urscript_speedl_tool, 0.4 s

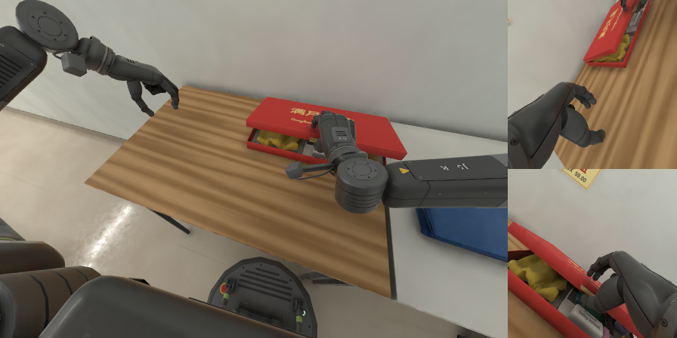R 161 340 336, 4 78 62, 5 -62 78, 36, tips 15 21 125, 24 72 126, 6 72 126, -10 40 66, -21 39 60. L -273 294 415, 0 100 0, -85 0 -52, 52, tips 15 -13 124, 23 -81 126, 6 -80 125, -10 -40 66, -21 -39 60. Base. Camera 457, -3 83 56, 100 4 0

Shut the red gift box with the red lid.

speedl(in_tool([0.004, -0.045, 0.036, -0.12, -0.01, -0.01]), a=5) # right
rq_move(155) # right
set_thumb([0.001, -0.006, -0.001]) # right
set_index([0.000, 0.003, 0.000]) # right
set_middle([0.000, 0.004, 0.000]) # right
set_ring([0.000, 0.000, 0.000]) # right
set_little([0.000, 0.000, 0.000]) # right
speedl(in_tool([0.000, 0.000, 0.000, 0.00, 0.00, 0.00]), a=5) # left
rq_move(116) # left
set_thumb([0.000, 0.000, 0.000]) # left
set_index([0.000, 0.000, 0.000]) # left
set_middle([0.000, 0.000, 0.000]) # left
set_ring([0.000, 0.000, 0.000]) # left
set_little([0.000, 0.000, 0.000]) # left
set_base([0.000, 0.000, 0.000])
